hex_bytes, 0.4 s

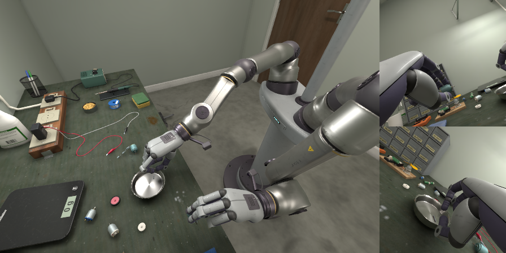R -125 487 303, -41 86 -30, -70 -51 -50, 0, tips 17 36 114, 24 62 114, 5 32 83, -11 28 75. L 12 424 152, -88 45 -16, 41 89 21, 15, tips 17 -36 137, 24 -67 138, 5 -67 137, -11 -28 70. Camera 524, 0 68 73, 100 0 0

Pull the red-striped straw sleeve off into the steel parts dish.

800800800800800800FF180080E7F57FC80E7FE80082A86C80181485D800800800800800800FFC800800800800800800800800800800800800
